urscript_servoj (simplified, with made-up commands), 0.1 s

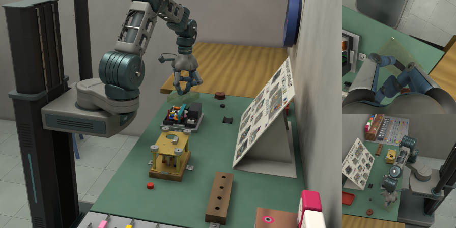R joints 33 -107 29 97 0 54 5, 315 305 55, 0 0 -100, 36 93 0, 32, tips 0 -24 158, -23 0 98, 0 27 158, -21 0 124. Torso joints 534. Base. Camera 650 -1205 617, -23 89 -40, 97 26 2
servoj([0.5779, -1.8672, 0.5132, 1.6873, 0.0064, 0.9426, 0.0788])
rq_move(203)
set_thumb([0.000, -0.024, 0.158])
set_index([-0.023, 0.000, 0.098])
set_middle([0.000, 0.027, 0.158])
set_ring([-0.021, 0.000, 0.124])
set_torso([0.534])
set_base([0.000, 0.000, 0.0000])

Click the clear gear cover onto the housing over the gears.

servoj([0.6026, -1.8780, 0.4575, 1.7010, 0.0060, 0.9859, 0.2548])
rq_move(227)
set_thumb([0.000, -0.019, 0.156])
set_middle([0.000, 0.018, 0.155])
set_base([0.000, 0.000, 0.0001])
